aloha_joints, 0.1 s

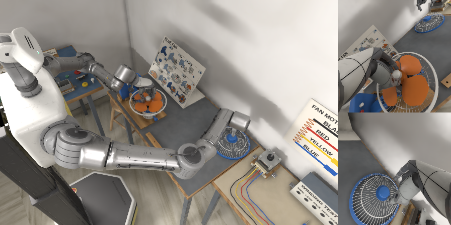R joints 60 45 -62 60 75 -43 2, 834 -325 933, 0 0 -100, 92 39 0, 36, tips 13 15 134, 17 86 135, 7 47 80, -11 43 71. L joints 40 42 -59 131 22 -91 71, 544 97 982, 0 -2 -100, -99 17 0, 25, tips 15 -29 134, 25 -71 136, 7 -70 136, -11 -72 131. Torso joints 813. Base. Camera 121 -718 1959, 36 52 -77, 83 -56 1
[0.698, 0.725, -1.027, 2.286, 0.382, -1.590, 1.237, 0.24, 0.015, -0.029, 0.134, 0.025, -0.071, 0.136, 0.007, -0.070, 0.136, -0.011, -0.072, 0.131, 1.048, 0.786, -1.076, 1.053, 1.311, -0.748, 0.041, 0.35, 0.013, 0.015, 0.134, 0.017, 0.086, 0.135, 0.007, 0.047, 0.080, -0.011, 0.043, 0.071, 0.813, 0.000, 0.000, 0.000]

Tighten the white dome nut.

[0.702, 0.711, -1.037, 2.285, 0.359, -1.629, 1.261, 0.23, 0.015, -0.030, 0.133, 0.025, -0.069, 0.135, 0.007, -0.069, 0.135, -0.011, -0.066, 0.131, 1.048, 0.787, -1.076, 1.056, 1.310, -0.748, 0.042, 0.34, 0.013, 0.015, 0.134, 0.017, 0.086, 0.135, 0.007, 0.047, 0.080, -0.011, 0.044, 0.071, 0.813, 0.000, 0.000, 0.000]
